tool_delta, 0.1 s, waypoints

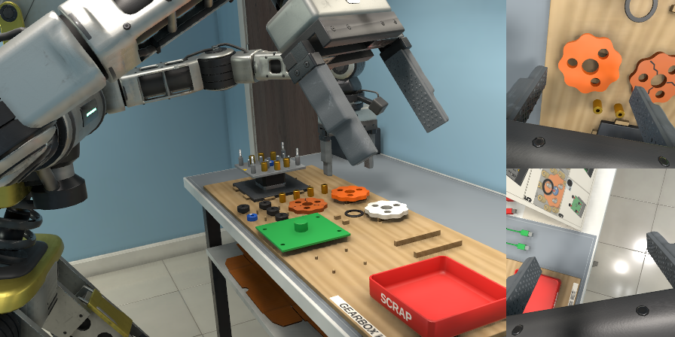R 108 89 403, 41 83 -38, -68 0 -73, 110. L 173 297 1027, -1 100 0, -93 -1 -36, 86. Base. Camera 378, -2 27 96, 100 8 0

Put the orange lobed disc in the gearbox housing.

R500500500500500500500 L500500510501500500500 B500500500
